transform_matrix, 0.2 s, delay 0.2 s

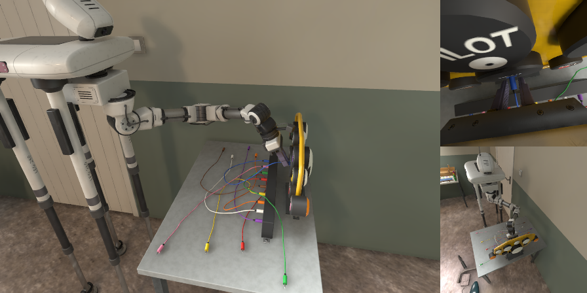R 886 44 936, 50 0 -87, 0 -100 0, 22. Base. Camera 843 -854 1517, -21 84 -50, 98 22 -3
matrix: 0.868 0.000 0.497 0.886 0.000 -1.000 0.001 0.044 0.497 -0.001 -0.868 0.936; gripper: 0.022
base: 0.000 0.000 0.000

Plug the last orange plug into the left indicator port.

matrix: 0.864 0.093 0.495 0.865 0.080 -0.996 0.046 0.062 0.497 0.000 -0.868 0.954
